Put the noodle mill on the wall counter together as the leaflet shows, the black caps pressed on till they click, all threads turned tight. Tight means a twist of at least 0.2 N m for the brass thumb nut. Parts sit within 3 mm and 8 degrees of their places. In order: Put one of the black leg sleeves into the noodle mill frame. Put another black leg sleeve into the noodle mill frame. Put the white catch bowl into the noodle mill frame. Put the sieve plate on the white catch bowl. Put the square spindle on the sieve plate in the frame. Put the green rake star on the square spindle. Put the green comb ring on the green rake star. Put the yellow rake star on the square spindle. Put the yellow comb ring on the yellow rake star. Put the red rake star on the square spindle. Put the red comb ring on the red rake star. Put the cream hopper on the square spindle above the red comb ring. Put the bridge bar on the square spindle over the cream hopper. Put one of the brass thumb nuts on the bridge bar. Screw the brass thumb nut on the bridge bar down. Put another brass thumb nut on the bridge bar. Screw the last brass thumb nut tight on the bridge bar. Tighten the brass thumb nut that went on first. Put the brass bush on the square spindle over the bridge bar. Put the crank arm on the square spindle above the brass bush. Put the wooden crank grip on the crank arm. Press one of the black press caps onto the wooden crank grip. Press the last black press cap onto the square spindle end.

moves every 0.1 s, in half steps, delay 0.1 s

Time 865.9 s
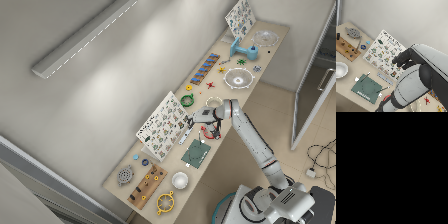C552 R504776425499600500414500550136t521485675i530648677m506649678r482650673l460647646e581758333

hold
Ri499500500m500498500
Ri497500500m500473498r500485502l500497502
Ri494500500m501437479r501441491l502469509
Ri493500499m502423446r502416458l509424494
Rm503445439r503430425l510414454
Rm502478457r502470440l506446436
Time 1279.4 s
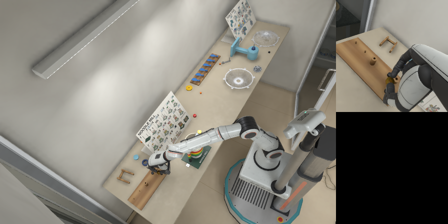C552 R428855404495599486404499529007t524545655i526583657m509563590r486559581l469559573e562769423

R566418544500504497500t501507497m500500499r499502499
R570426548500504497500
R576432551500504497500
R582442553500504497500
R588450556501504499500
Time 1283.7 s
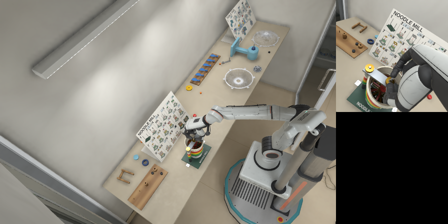C552 R489830443493598481409501540007t524545655i526583657m509564589r485561580l469559573e626758426

hold
hold
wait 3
R500502500
hold
R501502501
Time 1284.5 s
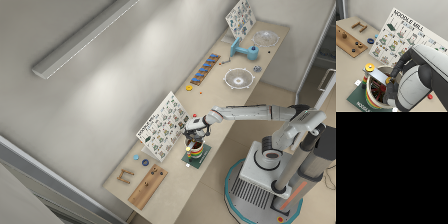C552 R488831443493598481409501540007t524545655i526583657m509564589r485561580l469559573e626757426

Rt501506498i501495498
Rt500502499i500498499
Rt500499500i500501500
Rt500498500
Rt500497500i500503500
Rt500495500i499507500m500499505r500498503l501498503
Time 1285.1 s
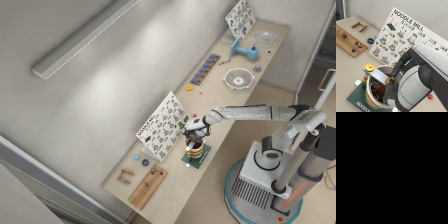C552 R488831443493598481409501540008t524544655i526584657m509564589r485561580l469559573e625757426

Rt499491501i498512499m500499508r501496505l501497504
Ri498511499m500499508r500498509l501497508
Rt499497500m500500509r500499507
Rt500500499m500500508r500500506l501499505
Rm500500506r500499504
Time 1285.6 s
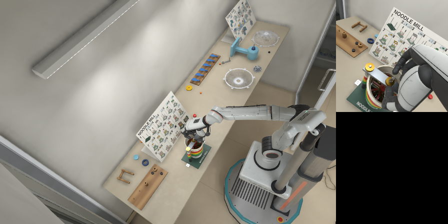C552 R488831443493598481409501540023t524535656i524597656m509562599r486558589l469556580e625757426

Rr500500503l501500503
Rr500500502
Rm500500501r500500502
hold
hold
R503486500
